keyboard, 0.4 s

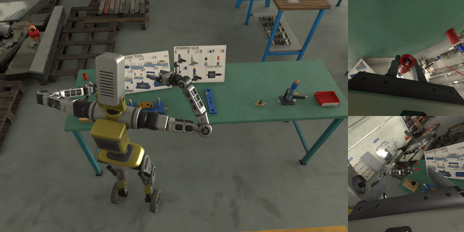R -116 1018 1102, -81 20 56, 59 36 72, 110. L -602 1436 1409, 16 61 77, -70 -48 53, 31. Base. Camera 1518, -1 79 61, 100 1 0

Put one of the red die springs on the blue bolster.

L> d21 r14 s15 k8 q9 l7 x10
